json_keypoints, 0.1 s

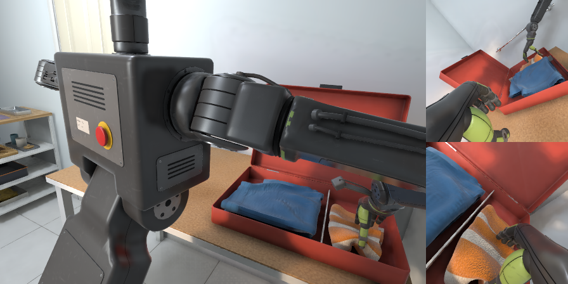R 455 -388 60, 2 1 -100, 97 24 2, 90, tips 15 -5 125, 21 100 126, 4 99 126, -12 99 122, -28 97 106. L 373 224 201, 26 -39 -88, -47 75 -47, 42, tips 15 -18 124, 21 -75 125, 4 -75 125, -13 -76 122, -28 -77 110. Base. Camera -253 -436 501, 73 61 -33, 65 -76 4
{"right": {"points": [452.5, -389.3, 180.2, 401.4, -401.4, 59.2, 507.9, -375.5, 61.2], "thumb": [15.1, -5.2, 124.6], "index": [21.1, 99.9, 125.7], "middle": [3.8, 99.0, 125.8], "ring": [-12.4, 99.4, 122.0], "little": [-27.5, 97.3, 106.0]}, "left": {"points": [342.1, 270.5, 307.1, 358.6, 246.7, 186.6, 387.5, 200.5, 215.5], "thumb": [14.9, -18.5, 124.5], "index": [21.2, -75.0, 125.2], "middle": [4.0, -75.2, 125.1], "ring": [-12.5, -75.6, 121.6], "little": [-27.6, -77.5, 109.6]}, "base": [0.0, 0.0, 0.000]}

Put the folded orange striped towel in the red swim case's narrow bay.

{"right": {"points": [452.7, -389.5, 182.1, 396.9, -401.8, 61.9, 509.2, -374.5, 62.4], "thumb": [15.1, -8.5, 124.7], "index": [21.0, 101.9, 125.5], "middle": [3.8, 102.8, 125.6], "ring": [-12.4, 103.0, 121.8], "little": [-27.8, 101.4, 104.1]}, "left": {"points": [342.2, 270.6, 307.1, 358.7, 246.8, 186.7, 387.6, 200.5, 215.6], "thumb": [15.0, -18.8, 124.5], "index": [21.2, -74.9, 125.2], "middle": [4.1, -75.0, 125.0], "ring": [-12.5, -75.4, 121.6], "little": [-27.5, -77.2, 109.6]}, "base": [-0.1, 0.1, 0.000]}
